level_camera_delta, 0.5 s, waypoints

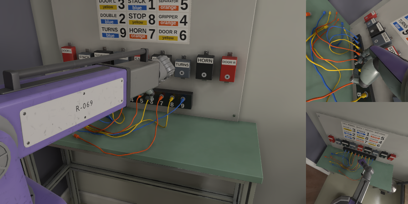R -38 426 952, 10 93 35, -70 -18 69, 6, tips 18 30 104, 18 66 105, 6 36 86, -8 31 78, -18 32 70. Base. Camera 1367, 0 42 91, 100 1 0

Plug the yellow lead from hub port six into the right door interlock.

R302501521478549534501i500500500m500500500r500500500l500500501 B500500500
